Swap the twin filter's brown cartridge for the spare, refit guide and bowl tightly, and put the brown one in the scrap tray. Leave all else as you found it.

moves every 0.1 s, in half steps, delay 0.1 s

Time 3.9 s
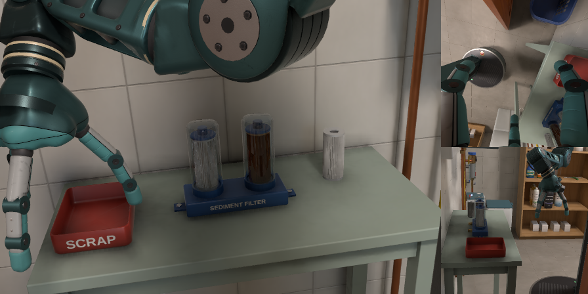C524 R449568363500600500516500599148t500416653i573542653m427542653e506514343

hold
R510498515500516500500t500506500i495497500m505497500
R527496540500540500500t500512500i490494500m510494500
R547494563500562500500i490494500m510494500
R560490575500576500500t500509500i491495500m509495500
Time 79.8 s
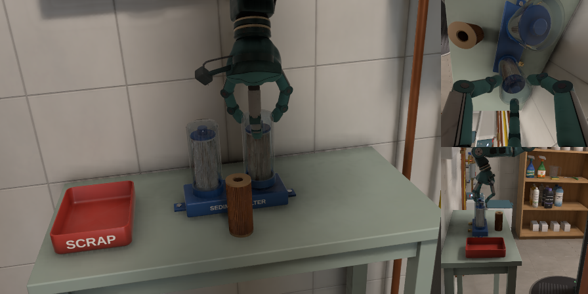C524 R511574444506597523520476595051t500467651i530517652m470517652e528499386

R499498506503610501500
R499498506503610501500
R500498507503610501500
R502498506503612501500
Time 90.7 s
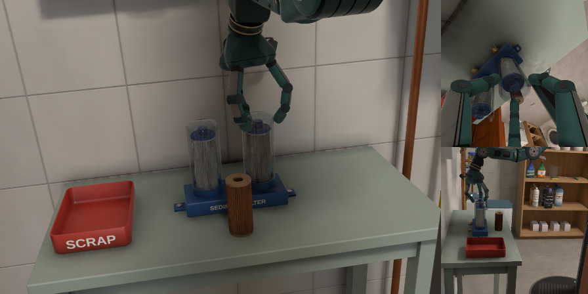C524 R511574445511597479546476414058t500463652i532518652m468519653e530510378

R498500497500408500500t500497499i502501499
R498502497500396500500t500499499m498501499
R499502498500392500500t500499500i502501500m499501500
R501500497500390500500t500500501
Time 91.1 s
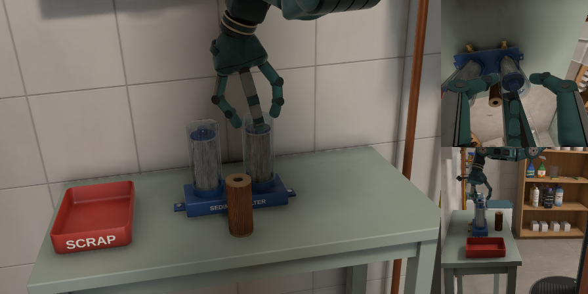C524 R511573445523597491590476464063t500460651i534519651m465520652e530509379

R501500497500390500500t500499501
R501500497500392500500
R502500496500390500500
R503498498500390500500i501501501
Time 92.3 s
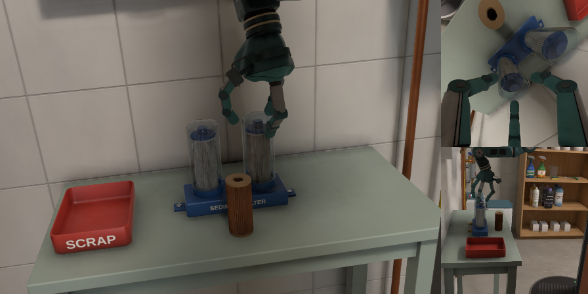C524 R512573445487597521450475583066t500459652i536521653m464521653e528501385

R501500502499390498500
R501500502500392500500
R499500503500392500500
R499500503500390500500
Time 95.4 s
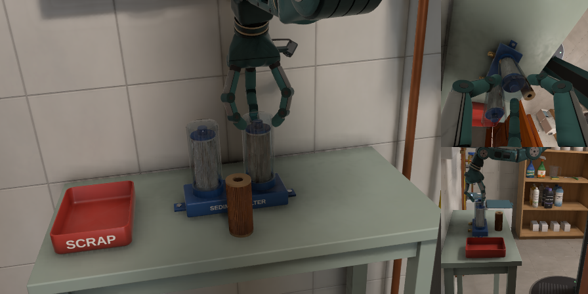C524 R511574445501597476504476403052t500465652i529517652m471517652e530510378

R503498498497598499500t500536482
R503498498498606501500
R502498496500610500500
R502498496500610500500
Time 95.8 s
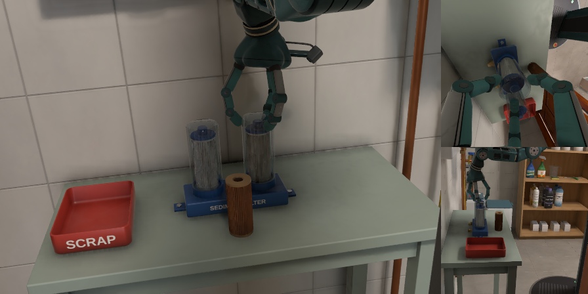C524 R512574445487597479450476417052t500465651i530517652m471517652e528508379

R502498496498610501500
R501498497498608501500
R499498496498608501500
R499498496498608501500
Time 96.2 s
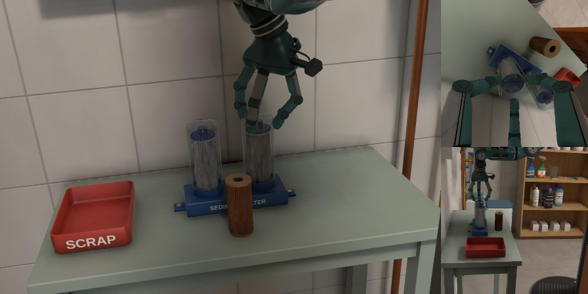C524 R512574445476597498403476491052t500465651i529517652m471517652e527505381

R498498497499608503500
R498498497499608503500
R496498498501610502500
R497498499500608500500
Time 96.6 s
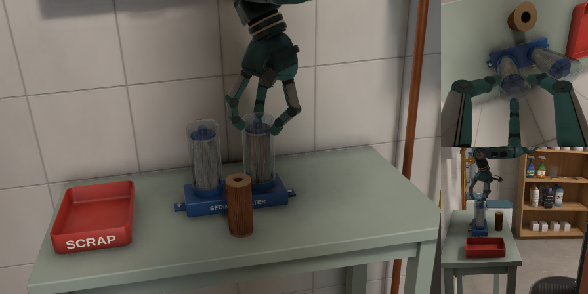C524 R512574445482597516428476565052t500465651i529517652m471517652e527501384

R497498499501608502500
R496498501501610502500
R497498502501610502500
R497498502501608502500
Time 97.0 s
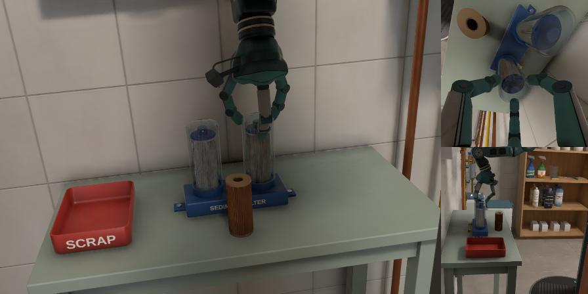C524 R512574444500597524498476597052t500465651i529517652m471517652e528499386

R497498502503608501500
R498498504503610501500
R498498504503608501500
R499498506502608499500
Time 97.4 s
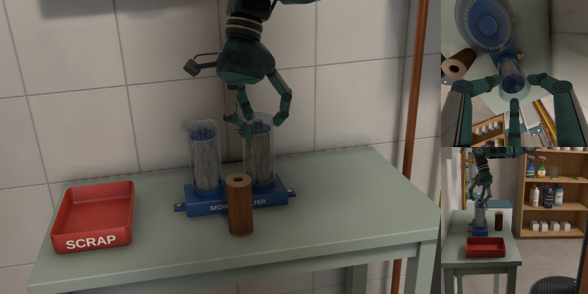C524 R511574445518597516570476567052t500465651i529517652m471517652e530502384

R501498504502608499500
R501498504502600499500
R501498504502586499500
R501498502502570499500
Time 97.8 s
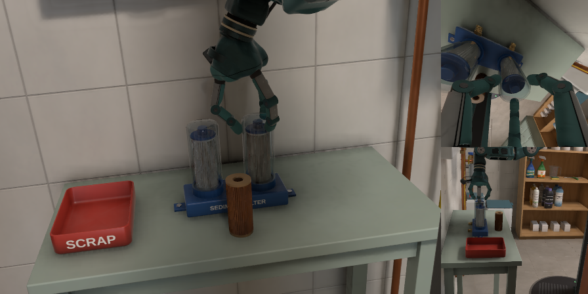C524 R511575445524597499597476497052t500465651i529517652m471517652e530506381

R501498502502560499500
R501498502499550498500
R501498502499542498500
R500498500501534497500
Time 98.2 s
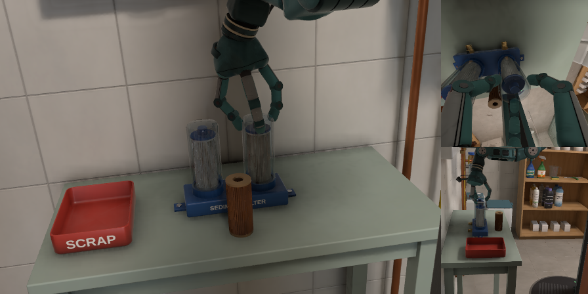C524 R511575445520597488585476453052t500465651i529517652m470517652e531508380

R500498500501528497500
R500498500500522500500
R500498500500518500500
R500496500499512498500
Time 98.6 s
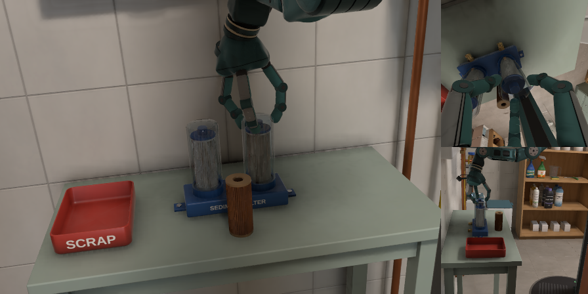C524 R511575445517597484574477436052t500465651i529517652m470517652e531509379

Ri458475470m543474469
hold
hold
R500496500501508497500t500525490i470482484m531481483
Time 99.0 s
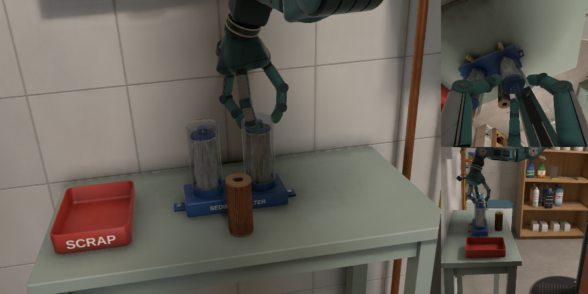C524 R511575445517597484572477435052t500465651i529517652m470517652e531509379

R500494500t500506499i492495498m508495498
Rt500499500i501500500m499500500
R500488500t500499500
R498468494503506501500t500499500i501501500m499500500
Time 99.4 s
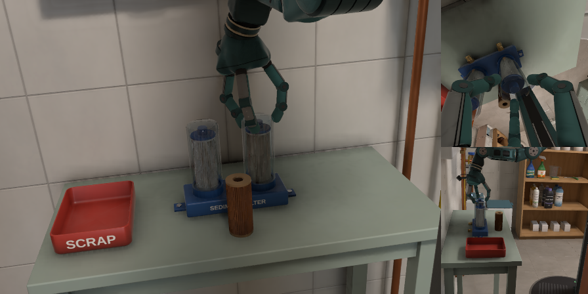C524 R511574445517597484571476434056t500463652i530517652m468518653e531509379

R497448488505502504500t500498500i502501500m499500500
R493456476504498507500t500497500i503502500m498501500
R486476461504496507500i504502500m497502500
R480508441508494509500t500498500
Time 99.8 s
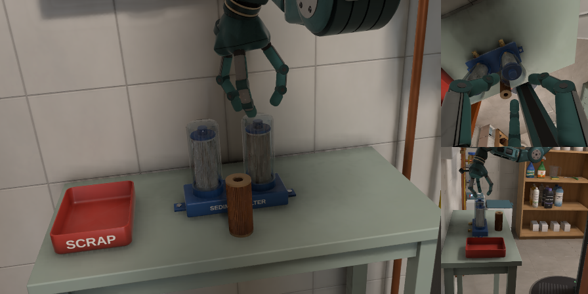C524 R510565442513598487572482433060t500461652i532519652m467519653e531514375

R476536427511490512500i502501500m498501500
R471556421512488514500i502501500
R472564422512488514500t500499500
R478558435508488512500
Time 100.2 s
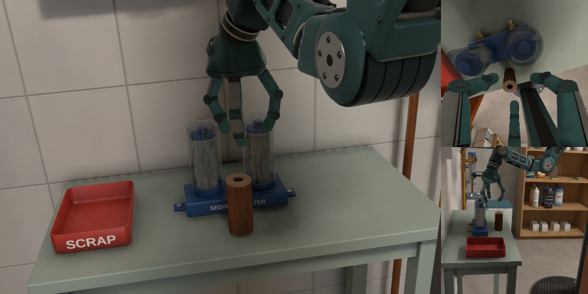C524 R504574426505600497578494438064t500460652i535520652m465520653e534527358

R483544453506492508500
R489524476502496503500
hold
hold
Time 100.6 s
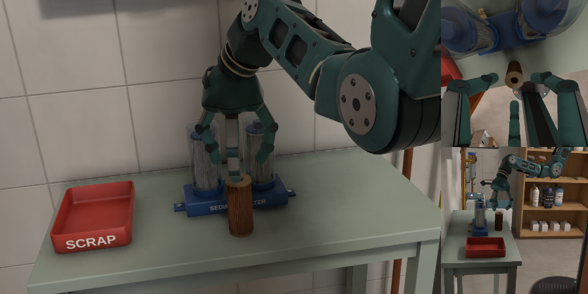C524 R501581418500600500581500442065t500459652i536521652m465520653e536534346

hold
R502500499
hold
hold
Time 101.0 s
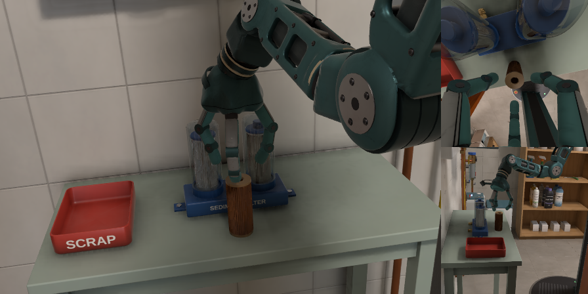C524 R501581418500600500581500442066t500459652i536521652m465520653e536534346

hold
R500528500t500505500i496497500m505497500
R500554500t500510500i491495500m510494500
R499558498t500511500i490494500m511494500
R499546498t500511501i490494501m511494500
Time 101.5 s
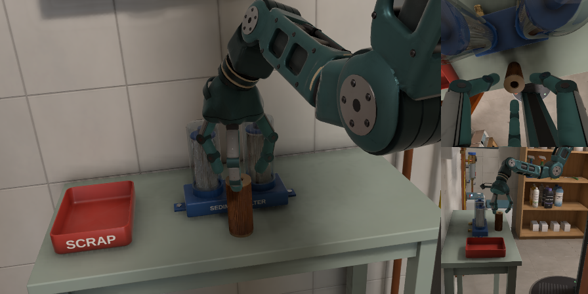C524 R501587418501600500581499442057t500463652i533519652m468518653e537534345

R500526500t500510501i491495501m505497500
R500508500501500502500t500504500i496498500m505497500
Rt500505498i493496497m508496497
Rt500516492i478487488m523487488
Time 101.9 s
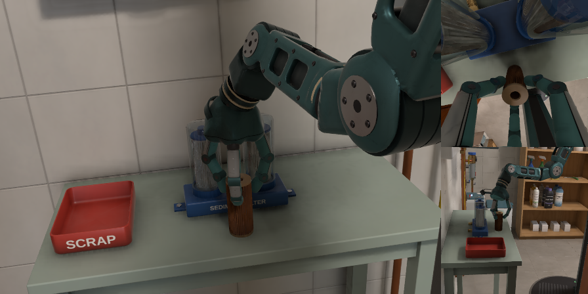C524 R501593418500600500581500442038t500473653i524514654m476514653e537534345

Rt500527486i466481478m534481477
Rt500530483i463479473m537479472
hold
hold
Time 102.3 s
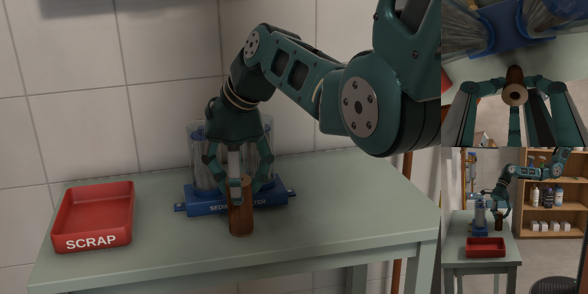C524 R501594418500600500581500442034t500475652i523513652m479512652e537534345

R493478500m536479474
R481458503
R453452509500498500500
R427456510500496500500
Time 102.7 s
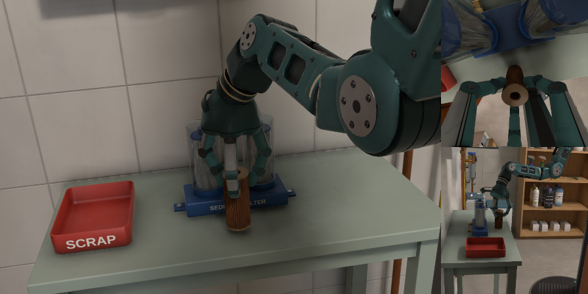C524 R500590418500600500581500442034t500475651i523513652m479512652e536534345

R412464513
R407474512500498500500
R403480514
R403484514
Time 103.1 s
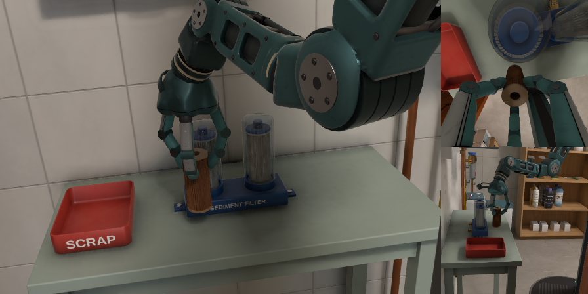C524 R481582420500600500582500443034t500475651i523513652m479512652e527529352

R403488514
R402490512500502500500
R403490514
R408490513
